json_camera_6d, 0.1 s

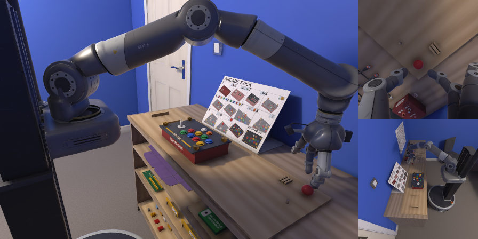R 408 166 654, -1 93 36, 29 -34 89, 48, tips 0 -37 176, 30 121 160, 0 34 178, -30 120 161. Base. Camera 477, 1 -93 -36
{"arm": {"position": [0.408, 0.166, 0.654], "rotation": [-0.958, -0.114, 0.263, 0.286, -0.345, 0.894], "gripper": 0.048, "thumb": [0.000, -0.037, 0.176], "index": [0.030, 0.121, 0.160], "middle": [0.000, 0.034, 0.178], "ring": [-0.030, 0.120, 0.161]}, "base": [0.000, 0.000, 0.000]}

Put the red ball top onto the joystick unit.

{"arm": {"position": [0.409, 0.167, 0.654], "rotation": [-0.958, -0.111, 0.263, 0.286, -0.344, 0.894], "gripper": 0.048, "thumb": [0.000, -0.037, 0.176], "index": [0.030, 0.124, 0.157], "middle": [0.000, 0.034, 0.178], "ring": [-0.030, 0.124, 0.158]}, "base": [0.000, 0.000, 0.000]}
